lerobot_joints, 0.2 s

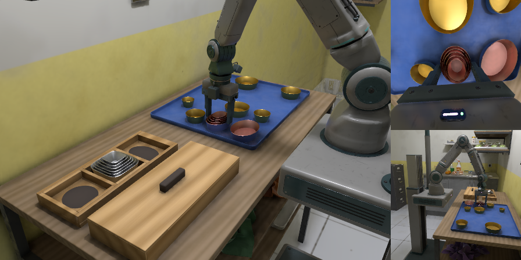R joints -17 33 -23 123 26 28 69, 475 -13 40, 0 0 -100, -100 6 0, 74. Torso joints 524. Base. Camera -45 866 540, 50 -72 -48, -82 -57 0
{"j1.pos": -17.3, "j2.pos": 33.0, "j3.pos": -22.6, "j4.pos": 123.0, "j5.pos": 25.6, "j6.pos": 28.4, "j7.pos": 68.8, "grip.pos": 67, "t1.pos": 524.3, "forward.pos": 0.0, "left.pos": 0.0, "turn_left.pos": 0.0}

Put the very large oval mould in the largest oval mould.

{"j1.pos": -17.6, "j2.pos": 32.5, "j3.pos": -23.0, "j4.pos": 123.0, "j5.pos": 25.3, "j6.pos": 28.9, "j7.pos": 69.1, "grip.pos": 61, "t1.pos": 524.4, "forward.pos": 0.0, "left.pos": 0.0, "turn_left.pos": 0.0}
